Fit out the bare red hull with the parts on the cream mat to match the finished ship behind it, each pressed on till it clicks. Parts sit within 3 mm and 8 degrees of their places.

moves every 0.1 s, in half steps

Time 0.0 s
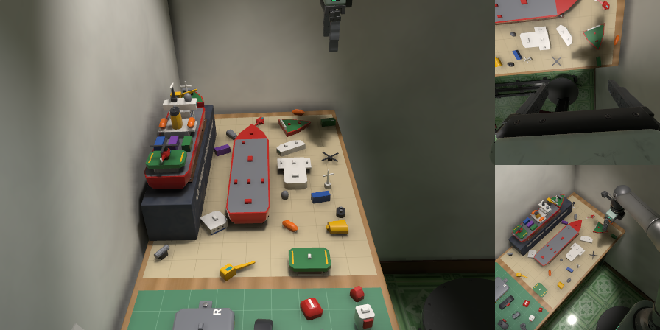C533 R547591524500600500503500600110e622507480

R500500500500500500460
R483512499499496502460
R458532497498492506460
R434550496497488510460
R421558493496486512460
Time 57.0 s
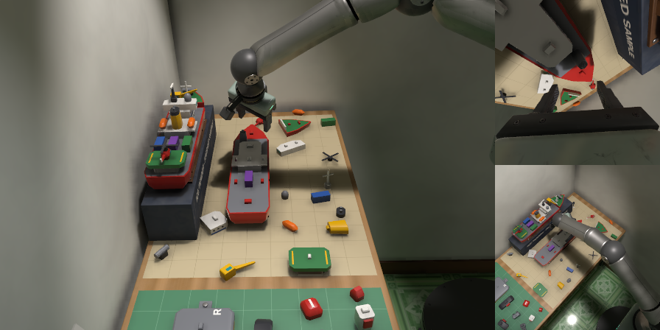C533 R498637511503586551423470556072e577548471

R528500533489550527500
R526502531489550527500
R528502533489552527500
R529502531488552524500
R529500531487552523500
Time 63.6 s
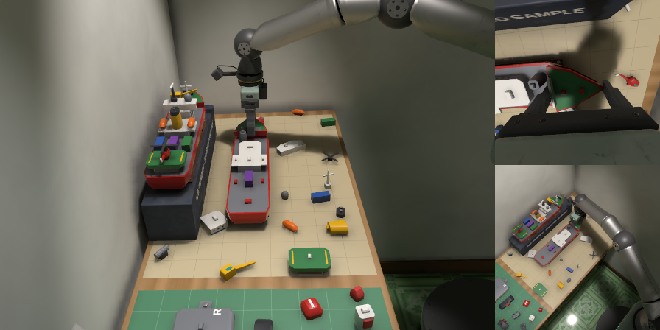C533 R494647523498600500503500600089e578562495

R500506500
R500508500
R500510500
R500508500
R500506500
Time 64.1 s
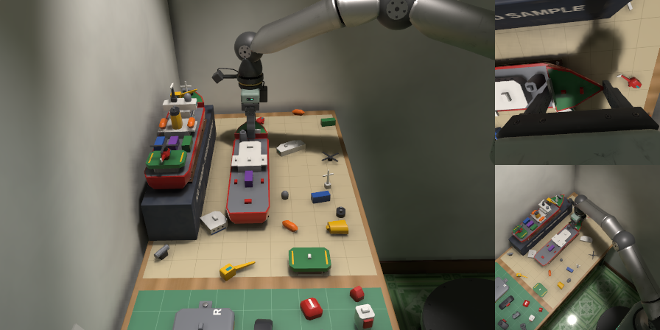C533 R494649523498600500503500600089e577563495

R500506500
hold
hold
R500514500
R500524500
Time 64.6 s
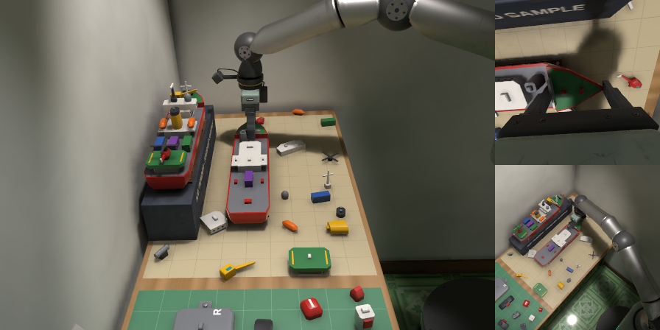C533 R494650523498600500503500600089e577564495

R500530500
R500536500
R500540500
R500544500
R500546500
hold
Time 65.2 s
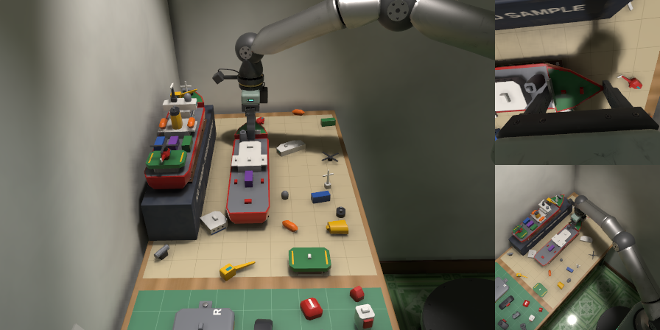C533 R494650523497600500503500600089e577564495

hold
R500528500
R500512500
R500504500
R500498500
R500496500
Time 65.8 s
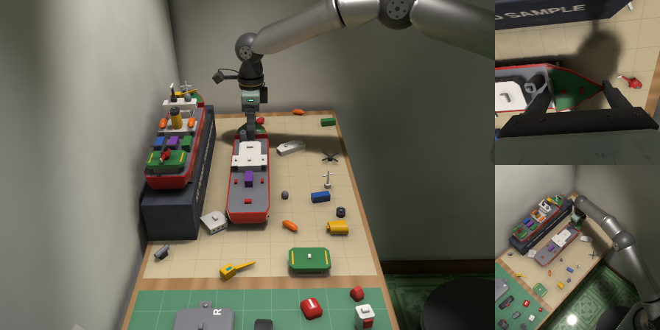C533 R494650523497600500503500600089e577563495

hold
hold
R500496500500500500510
hold
hold
R500502500500500497500
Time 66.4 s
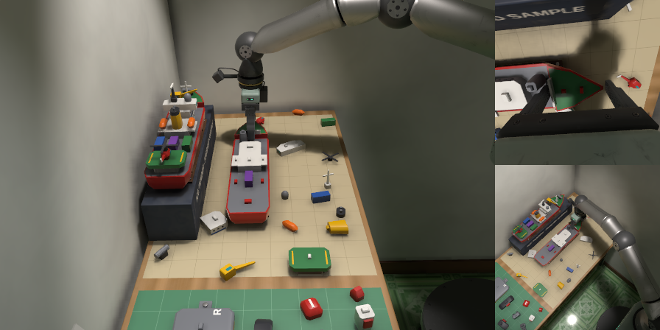C533 R494649523497600500503500600099e578562495

hold
hold
hold
R504472498
R510448490498506499500
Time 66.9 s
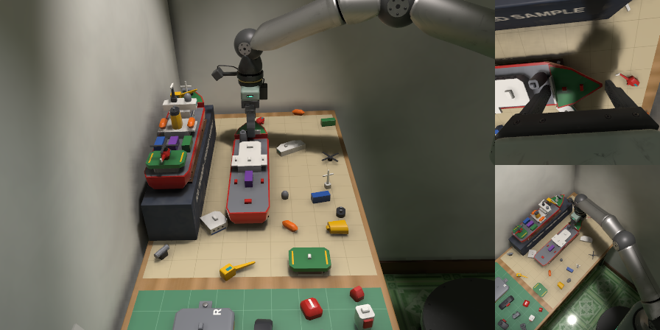C533 R495645523498600500504500600099e578561495

R532460464496526499500
R554492436493544497500
R566506422492552494500
R570512420492556494460
R571516419492556494460
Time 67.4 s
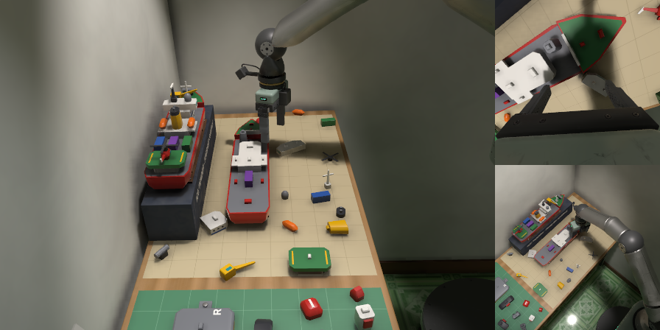C533 R511644504500600494547505588099e585541487

R570514420493556492460
R568516419492556491500
R568516419492554491500
R570514420493554489460
R569514422494554488468
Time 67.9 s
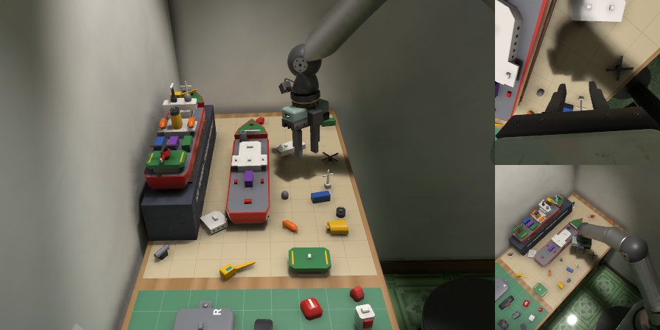C533 R529648484503599488583505556041e591528475

R558512431493546489500
R546510447495536491500
R527506470497520495500
R509502489500506497500
hold
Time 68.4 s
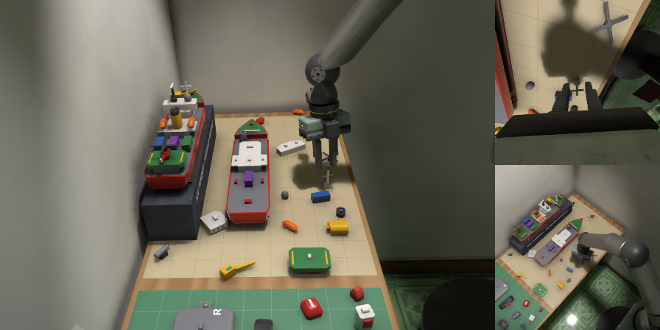C533 R539650473505599484595500531027e594524469

R500500500500500500500
R500500500
R498504499
R498518496500496500500
R499534492500494500500
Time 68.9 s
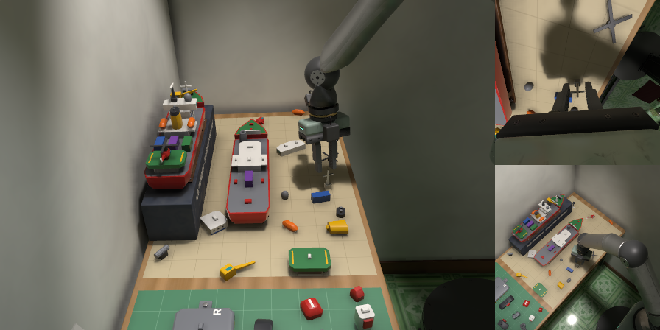C533 R539653472505598484595500532027e593525470

R499540492
R501538493500498500494
R501532496
R500522497
R501512498
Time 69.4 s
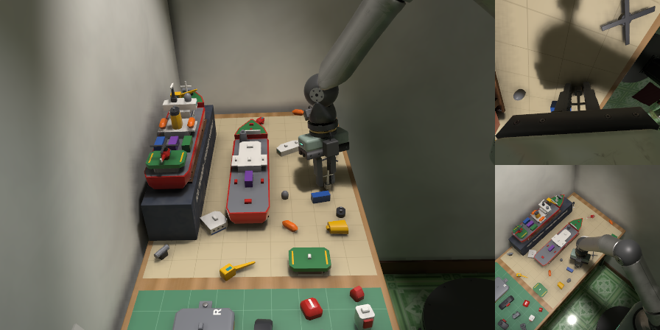C533 R539661471506598484594500533021e588530470

hold
hold
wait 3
R500500500500500500495
hold
R500500500500500500495
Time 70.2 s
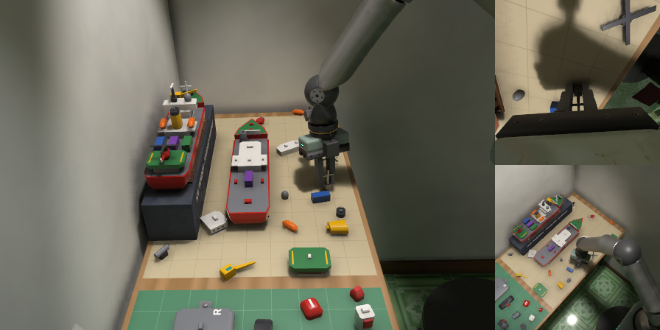C533 R539661471506598484594500533016e588531470

hold
R500500500500500500496
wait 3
R499472502
R494448508500502500500
R475446528500506500500
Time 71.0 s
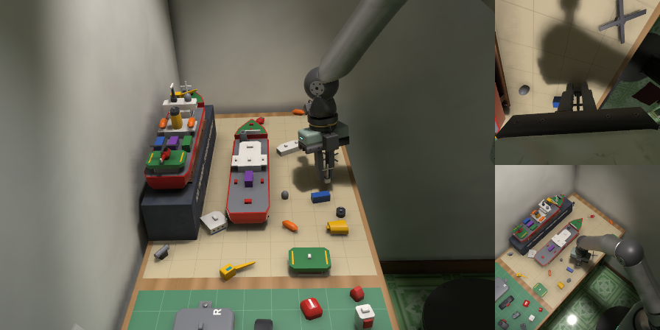C533 R538655471505599484594500533014e591527469

R452458553500512500500
R440468567500514500500
R437474572500516500500
R434476572500516500500
R432476574500516500500
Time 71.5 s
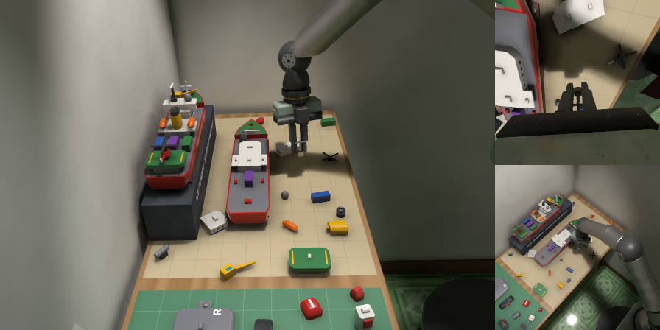C533 R522646489504598483598500520014e588533475

R435476574499516502500
R435478574500516503500
R435478574502516501500
R434476572500516500500
R435478571500516500500
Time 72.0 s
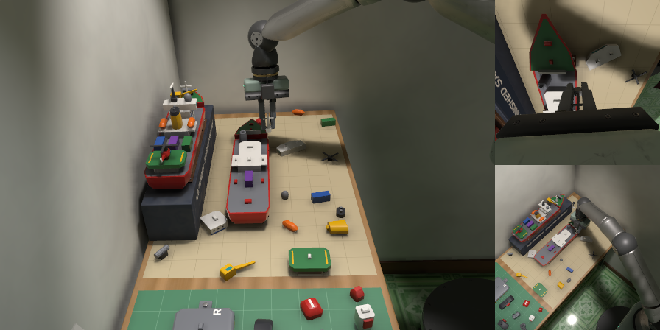C533 R504639509501598482600500505014e580548485

R440486567500514500500
R458510546499510502500
R478532524
R491524508
R496508502502500501500
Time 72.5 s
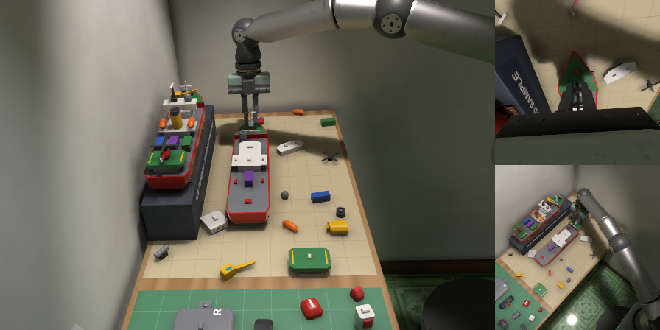C533 R494642519500598482600500497014e575567493

hold
hold
R501506498500500500490
R501512498501500498500
R501512498
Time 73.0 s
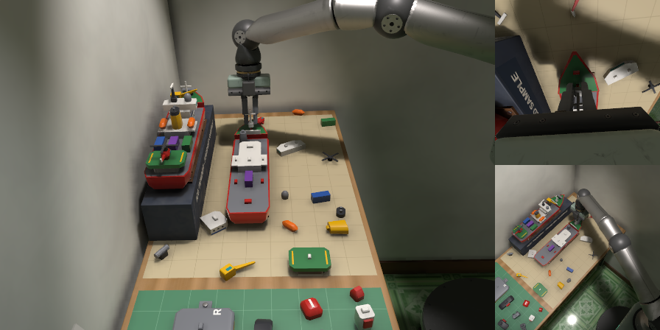C533 R494643519499599483600500497014e575567492

R500510500
R500506500
R500508500
R500508500
R500510500
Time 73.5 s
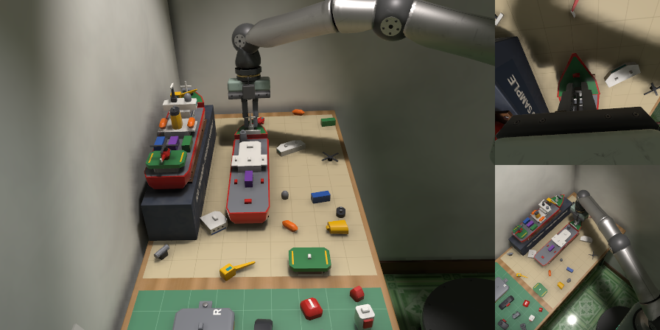C533 R494645519500599483600500497013e575568492

hold
hold
R500512500
R500520500
R500526500
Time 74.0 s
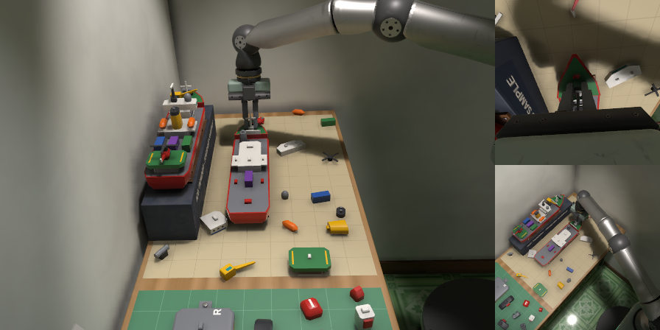C533 R494646519499598483600500497013e575569492

R500532500
R500536500
R500538500
hold
hold
R500522500
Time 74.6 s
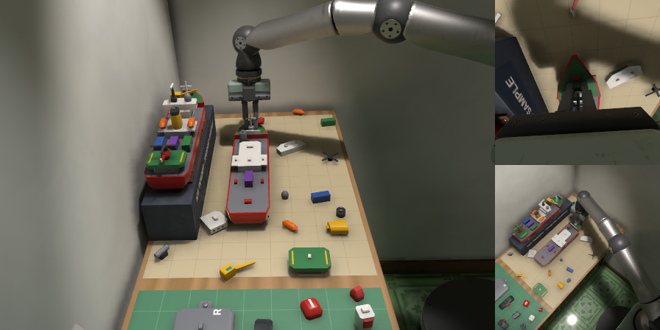C533 R494646519499598482600500497014e574570493

R500510500
R500502500503500500500
R500496500
hold
hold
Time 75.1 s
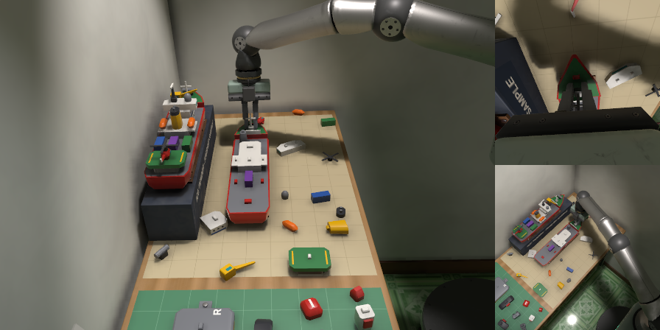C533 R494646519499599483600500497013e575568492

R500496500500500500510
hold
hold
hold
hold
hold
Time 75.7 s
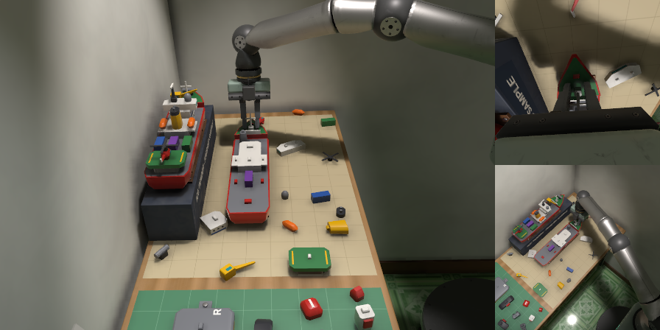C533 R494646519499599483600500497023e575568492

R500472503
R499444507500498500500
R502434501502490504500
R500444487505480507500
R499464463511464512500
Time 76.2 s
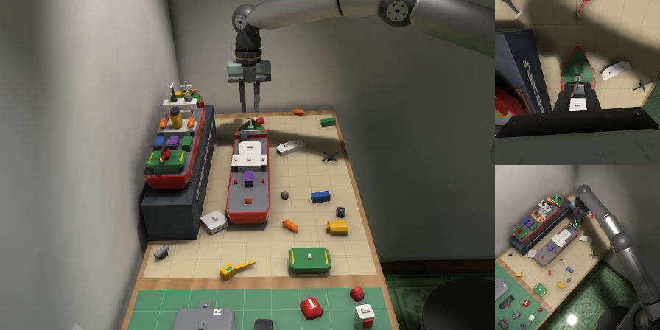C533 R494632518497599486600504508023e577560491

R498488445514452514500
R498498436517446514500
R496500438520444514540
R498500436521444512540
R499498438521446509540
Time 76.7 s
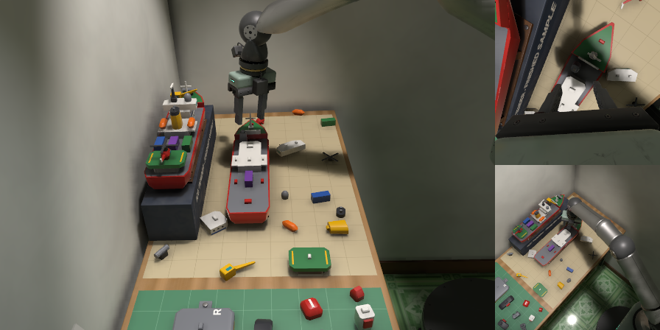C533 R494632503489599498584510554057e581542477

R499500438522446508525
R498500436522446508500
R498498436522446505500
R499498438523446503500
R498500436526448503500
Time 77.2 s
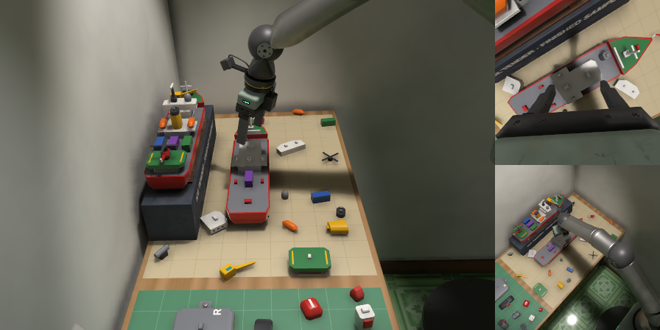C533 R493631483479597513540497592082e585534465

R498500436527448501500
R496498438527448499500
R498498439528448497500
R499500438530448498500
R499498438531450497500e508496455
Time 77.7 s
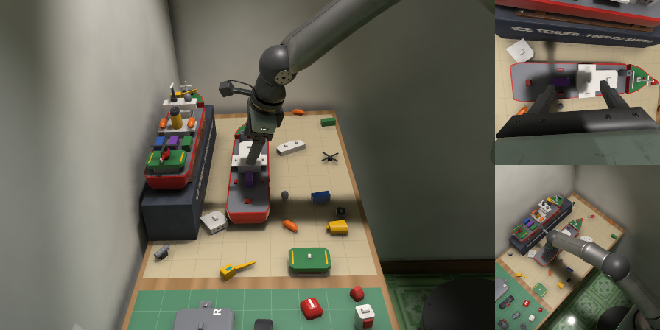C533 R493631466470592526491470595082e588531452

R499498438531452494500
R498498436532452492500
R498498436533452491500
R499498438534452489500
R499498438536454488500
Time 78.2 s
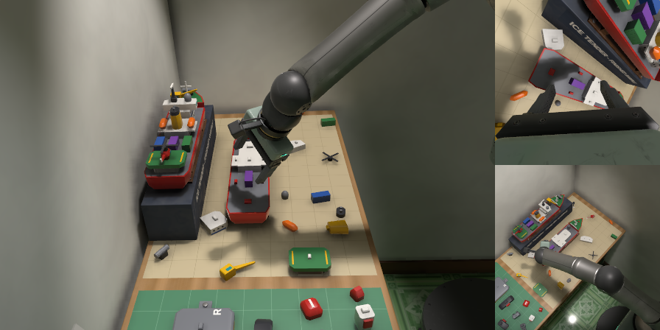C533 R493630449462584538448447567082e590531438

R498498436536456488500
R498498436537456486500
R499498438537456483500
R498498436537458483500
R499498438537460483500
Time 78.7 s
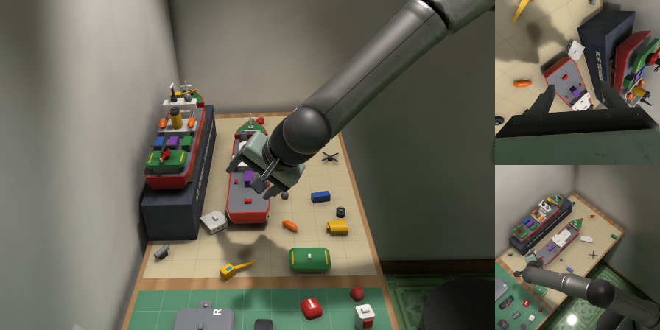C533 R492630431455575549421441518082e591536426

R499498438541460481500
R499502438542460480500
R498510436540462479500
R499520435540464479500
R499536435542466477500
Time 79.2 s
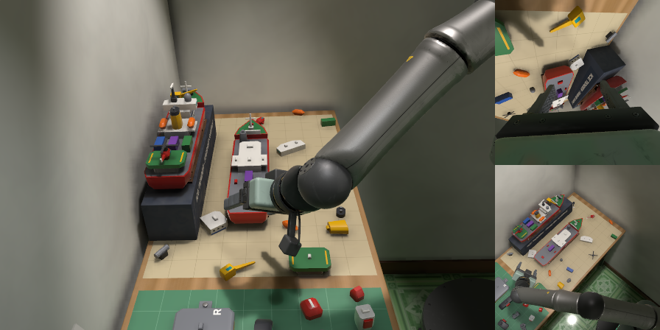C533 R492632413449563559414461467082e591546414

R498550436542468477500
R498568442540470479500
R498578445538472479500
R499576453532478480500
R501560464525484485500
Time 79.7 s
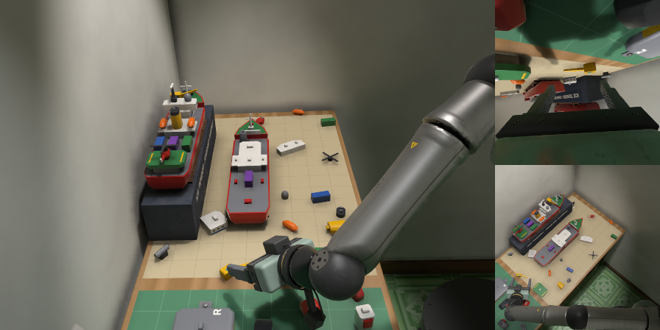C533 R492651398446552566421496438082e588570402

R501534480513490493500
hold
hold
hold
R486508511
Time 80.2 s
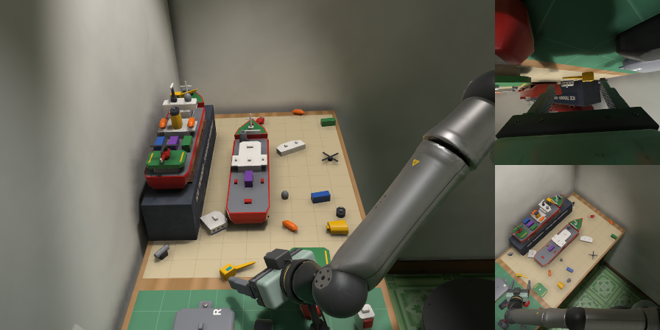C533 R492654397444550566423500436082e588576400

R473518524500502500500
R470522530
R477520528500500500494
R480516525
R486514517
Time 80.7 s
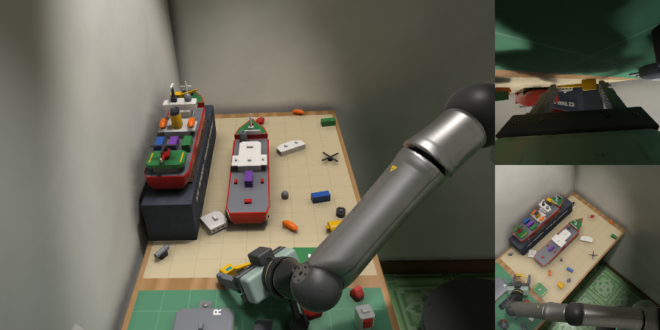C533 R485659404445550567423500436076e584583404

R492506509
hold
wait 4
R500500500500500500496
hold
R500500500500500500496
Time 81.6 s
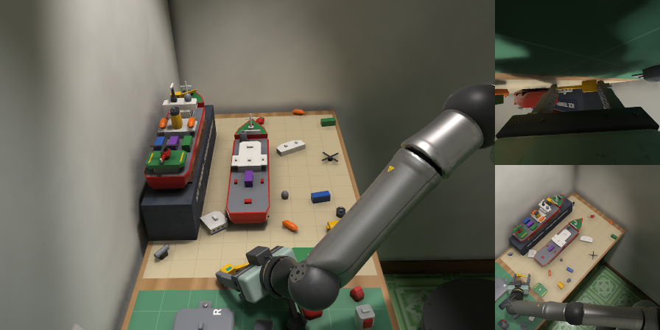C533 R485660405445550567423500436072e584583405

R500500500500500500496
R500500500500500500496
hold
R500500500500500500496
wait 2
R500470500
R501438506498500499500
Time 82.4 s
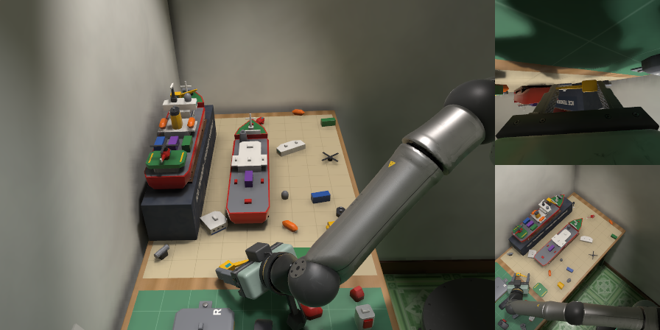C533 R484657405445550567423500436069e584581405

R502418520491502498500
R503414538481504498500
R504414552475504495500
R507422562473504496500
R506442575465506495500
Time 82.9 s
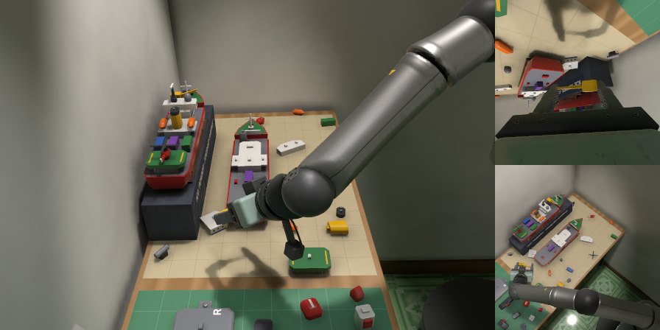C533 R486633418448564556421489440069e586552415

R508460589458508492500
R509480597455510489500
R510496598455512489500
R510504598453512488500
R511506601453512488500
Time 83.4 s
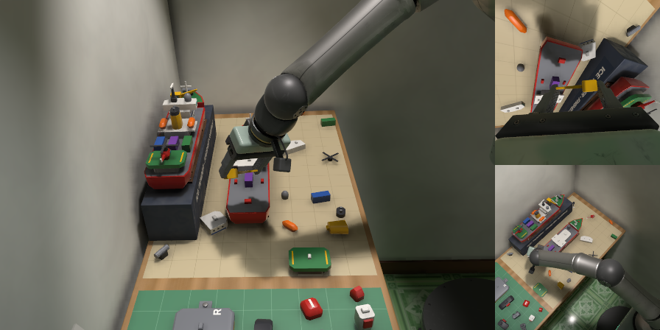C533 R488630442459586532414476455069e587534445

R511504601454514486500
R509502600454514486500
R509502600454514484500
R511504601455514482500
R511504601457514480500
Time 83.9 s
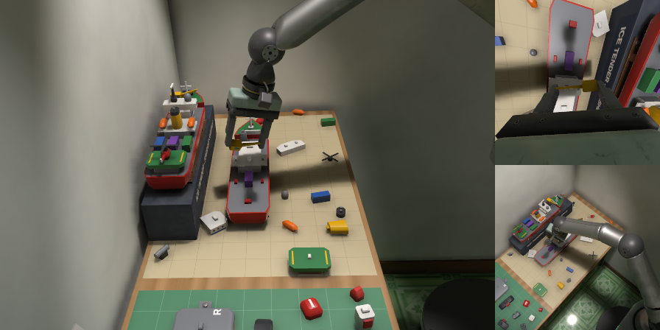C533 R490630470475597497406475478069e587535480

R512502600457514480500
R512500600456514478500
R510500598458514476500
R509502594462514477500
R508502586466512478500
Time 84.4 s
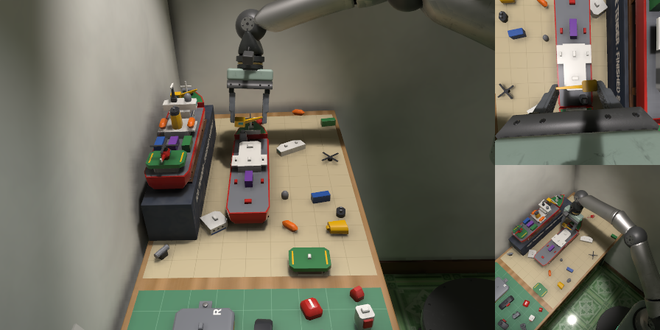C533 R493630499493591459400493500069e585556504

R508518563475508483500
R507540536486504489500
R504536514494502495500
hold
hold
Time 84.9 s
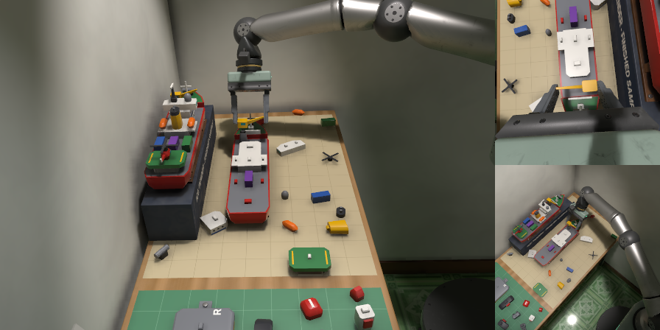C533 R494636507498586450400500504069e580573507

hold
hold
hold
R499506502
R499512502
R499512502
